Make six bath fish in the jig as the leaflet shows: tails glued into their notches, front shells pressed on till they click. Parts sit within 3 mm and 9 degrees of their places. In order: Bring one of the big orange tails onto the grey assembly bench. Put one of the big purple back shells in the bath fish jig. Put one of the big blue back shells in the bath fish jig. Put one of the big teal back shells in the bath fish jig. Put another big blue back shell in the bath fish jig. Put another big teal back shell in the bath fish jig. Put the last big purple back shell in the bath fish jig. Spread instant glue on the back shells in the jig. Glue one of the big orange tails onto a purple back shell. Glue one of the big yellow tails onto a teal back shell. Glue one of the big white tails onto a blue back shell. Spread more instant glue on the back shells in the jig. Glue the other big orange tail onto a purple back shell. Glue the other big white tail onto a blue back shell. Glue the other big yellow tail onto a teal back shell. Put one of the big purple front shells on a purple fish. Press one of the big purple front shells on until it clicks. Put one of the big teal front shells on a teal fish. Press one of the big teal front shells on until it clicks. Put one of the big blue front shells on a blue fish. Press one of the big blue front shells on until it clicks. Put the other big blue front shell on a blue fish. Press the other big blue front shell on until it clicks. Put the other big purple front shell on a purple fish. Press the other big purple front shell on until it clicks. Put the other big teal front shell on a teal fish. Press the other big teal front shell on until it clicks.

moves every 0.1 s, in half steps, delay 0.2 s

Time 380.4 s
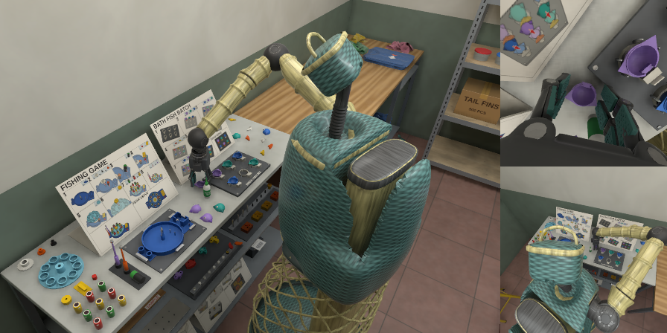C537 R458775581500600500599500486057e537655648

hold
R500488500
R502474499500502500500
R507458502500510500500e520474504
R517448507500522500500e529464506
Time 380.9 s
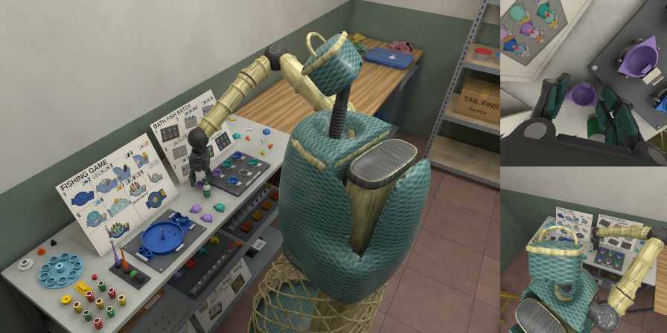C537 R458774581500600500599500486057e537654648

R532448515500542500500e540454506
R544456520500562500500e546450507
R551470524499572498500e545452505
R554484525499574498500e545456505
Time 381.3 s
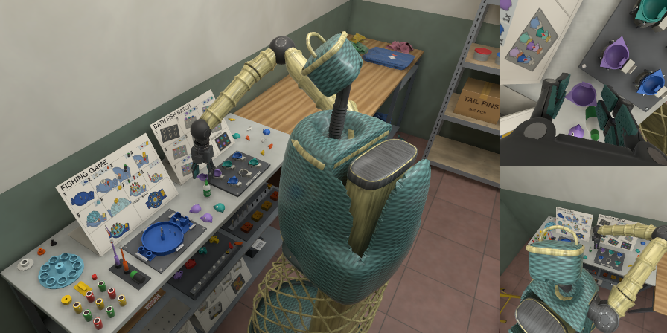C537 R461765582500600500596500473057e543646649

R556494526501572497500e544462505
R556496526499572498500e544464505
R558496526500572500500e545462503
R558498526500572500500e544464501
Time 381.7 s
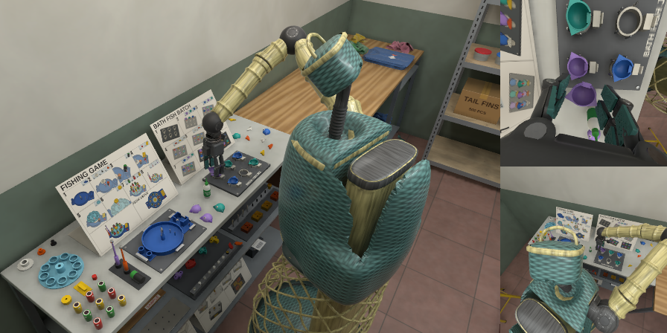C537 R474760588500600500563500422057e554636650

R559500528499572498500e544464499
R559502528499572498500e541466498
R559506528501572497500e539468496
R558508526501570497500e536470495
